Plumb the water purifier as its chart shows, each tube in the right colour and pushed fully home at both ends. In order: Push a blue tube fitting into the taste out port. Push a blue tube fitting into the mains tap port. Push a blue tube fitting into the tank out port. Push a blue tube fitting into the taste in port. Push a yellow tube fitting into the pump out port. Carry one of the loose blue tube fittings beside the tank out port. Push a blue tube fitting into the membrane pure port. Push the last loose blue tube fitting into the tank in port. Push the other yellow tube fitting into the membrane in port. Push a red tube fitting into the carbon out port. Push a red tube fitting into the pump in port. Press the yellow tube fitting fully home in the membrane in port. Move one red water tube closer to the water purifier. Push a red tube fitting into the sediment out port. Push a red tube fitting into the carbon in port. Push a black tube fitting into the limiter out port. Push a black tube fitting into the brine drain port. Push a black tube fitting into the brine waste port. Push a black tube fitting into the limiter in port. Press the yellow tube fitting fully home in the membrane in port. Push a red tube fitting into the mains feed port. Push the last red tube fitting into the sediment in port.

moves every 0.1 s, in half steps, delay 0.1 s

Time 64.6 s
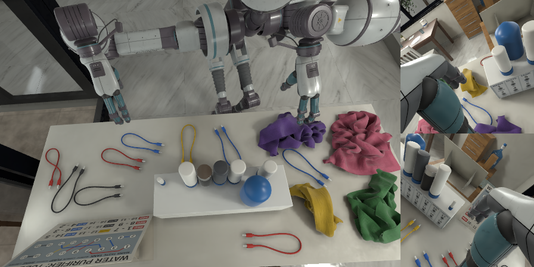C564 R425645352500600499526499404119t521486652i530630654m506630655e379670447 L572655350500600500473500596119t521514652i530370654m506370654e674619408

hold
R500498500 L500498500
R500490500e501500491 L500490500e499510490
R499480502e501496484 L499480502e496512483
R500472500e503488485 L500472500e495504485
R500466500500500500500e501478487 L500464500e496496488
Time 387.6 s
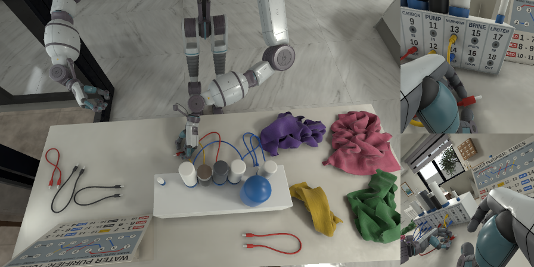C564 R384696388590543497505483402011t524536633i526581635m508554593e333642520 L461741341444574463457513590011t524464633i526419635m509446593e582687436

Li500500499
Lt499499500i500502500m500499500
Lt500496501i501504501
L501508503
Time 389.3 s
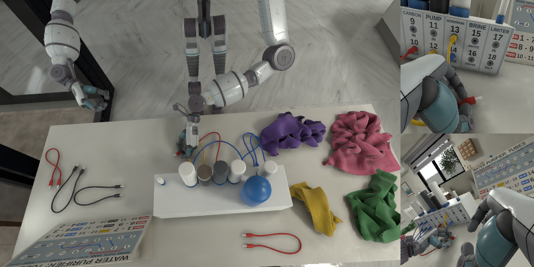C564 R384696388590543497505483402011t524536633i526581635m508554593e333642520 L461741341444574463457513589000t524452634i526421636m509445593e582688436

Lt500497499
Lt500502499
Lt500498498i501504498m500500499
Lm500500498
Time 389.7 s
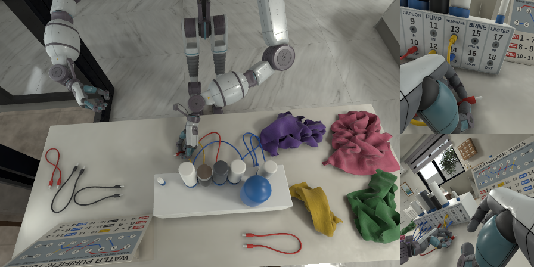C564 R384696388590543497505483402011t524536633i526581635m508554593e333642520 L461741341444574463457513589000t524451633i526421636m509445593e582688436

Lm500501497
Li500504499m500501497
Lt500496498m500501497
Li501505498
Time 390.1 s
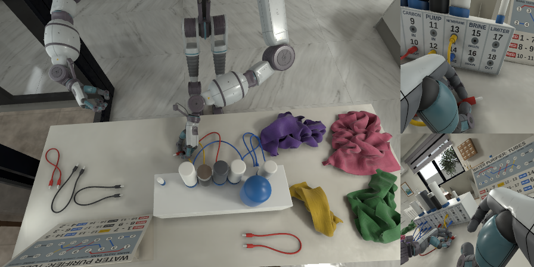C564 R384696388590543497505483402011t524536633i526581635m508554593e333642520 L461741341444574463457513589000t524451633i526422635m508445591e582687436

L501506503
Lt501495498i501506498m500500497
hold
Lt501493496i501507497
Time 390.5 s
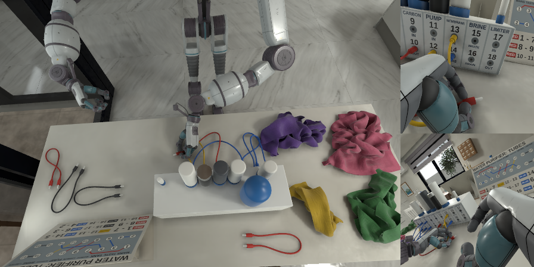C564 R384696388590543497505483402011t524536633i526581635m508554593e333642520 L461741341444574463457513589000t524451633i526422635m508445589e582688436

hold
L499506502502500501500
L496502509507502504500t501492495i501508496m501501498
L495494523510504506500
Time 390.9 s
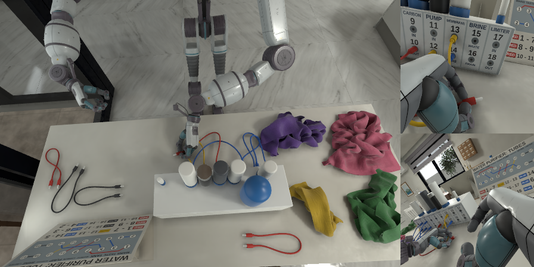C564 R384696388590543497505483402011t524536633i526581635m508554593e333642520 L461741341444574463457512590000t524451633i526422635m508444588e582687436

L492488545515510507500t502490495i502509496m501501497e529488500
L489484569515514507500e539484502
L492488590511518505500i502510495e546490513
L496488602508518503500t502489494i502511494m500501498e549500524
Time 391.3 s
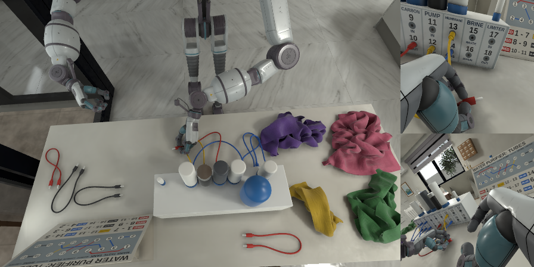C564 R384696388590543497505483402011t524536633i526581635m508554593e333642520 L459738352438574474464503593000t524451633i527422635m509445586e590685437

L502472601504508500500e541504529
L507450590503496499500t502488493i502512494m500500499e526508526
L510432566503482499500e507510519
L515426543504470498500t502487493i502513494m500500499e485516509
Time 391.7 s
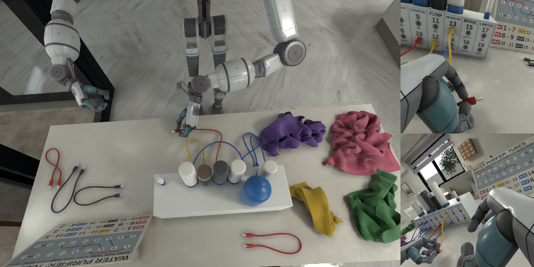C564 R384695388590543497505483402011t524536633i526581635m508554593e333642520 L460731372438575477466500594000t524451633i527422635m509445584e595687443

L519428519503464495500e468516501
L521442504503462495500t502486492i502514493m500500499e457516496
L524456485503460495500e452514493
L527470472503460495500t502485492i502515492m500500499e452512490
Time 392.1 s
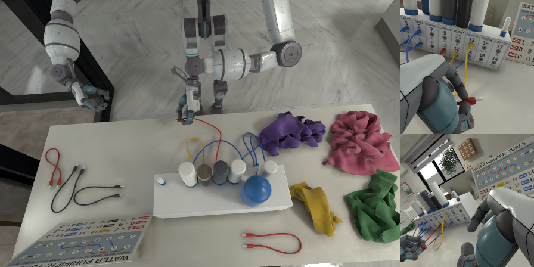C564 R384696388590543497505483402011t524536633i526581635m508554593e333642520 L465717375447576463442500582000t524450633i527422636m509445583e588690443

L529482462503460495500e450510489
L531490456505460496500t503484491i503516491m500500499e451510488
L531492451505460496500e449506486
L532494450503460495500t503483490i503517491m500499499e449504484
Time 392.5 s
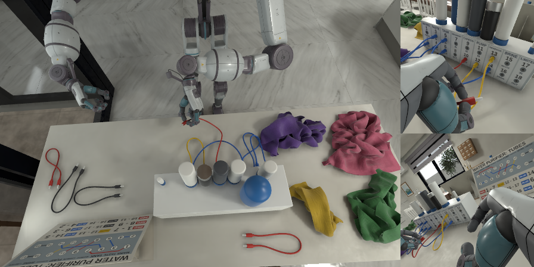C564 R384696388590543497505483402011t524536633i526581635m508554593e333642520 L471713367459578453424499565000t524450633i526422635m509445582e581692441

L532492450503460495500e447500483
L532496450507460497500t503482489i503518490m500500499e447498483
L532494447507460500500e450496482
L532498447508462505500i504519489m500500499e451496483
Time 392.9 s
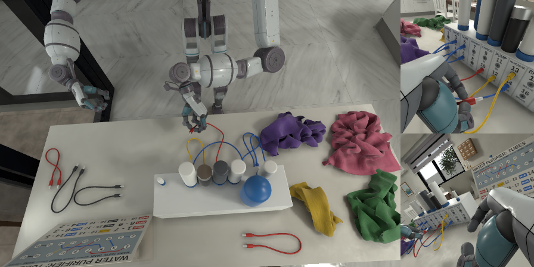C564 R384696388590543497505483402011t524536633i526581635m508554593e333642520 L479712356475581446409499541000t524450633i526422636m509445581e571692438

L531502444510464511500t504481488i504520489m500500499e456498486
L531502441510466514500e460496488
L528508442511470519500e465496492
L525510442509472523500t504480487i504521488m500499499e471496493
